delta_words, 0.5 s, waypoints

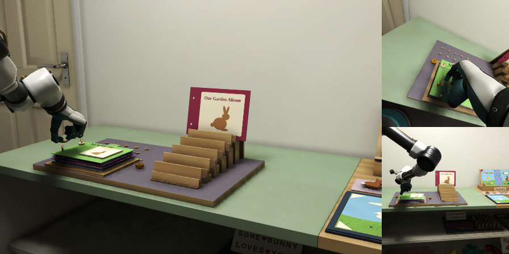R -372 316 1190, -22 96 15, 59 0 81, 4, tips 18 32 107, 18 59 109, 7 44 68, -10 41 61, -21 40 55. Base. Camera 400, 0 23 97, 100 1 0

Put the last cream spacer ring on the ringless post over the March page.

R down 5 away 1 ccw 1 close 3t500501499i501496498m500500500r500500501l501500501 B500500500
